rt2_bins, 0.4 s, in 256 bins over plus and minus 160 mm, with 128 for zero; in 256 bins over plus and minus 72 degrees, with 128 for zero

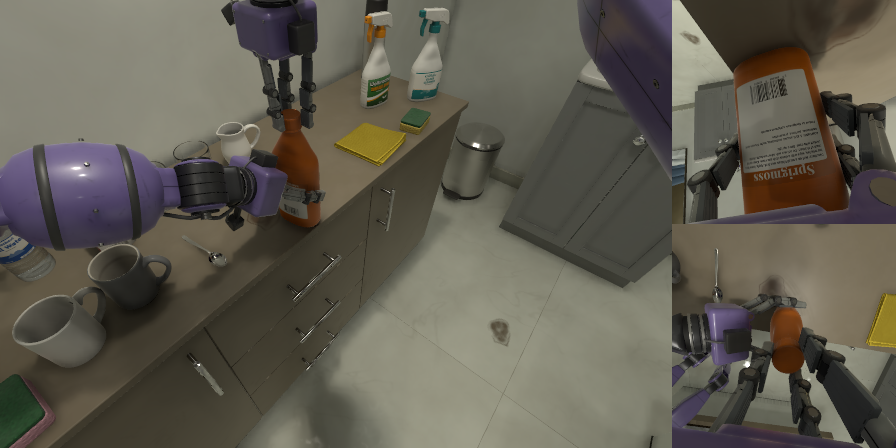R 716 39 1034, 0 0 -100, 68 -73 0, 28. L 724 32 869, 64 -52 -56, 64 77 1, 94. Camera 193 -6 1318, 68 -5 -73, -7 -100 0

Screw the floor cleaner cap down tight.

0 131 129 128 128 128 45 209 128 128 128 128 128 128 87
